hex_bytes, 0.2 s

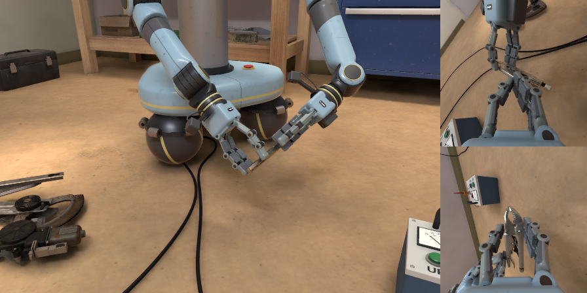R 70 338 676, 60 66 -45, -58 75 32, 39. L 133 317 735, -74 51 -43, -10 55 83, 0. Camera 502, -1 41 91, 100 2 0

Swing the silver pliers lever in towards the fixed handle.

800800800800800800FDE7FF81E80E8067F4814FF5
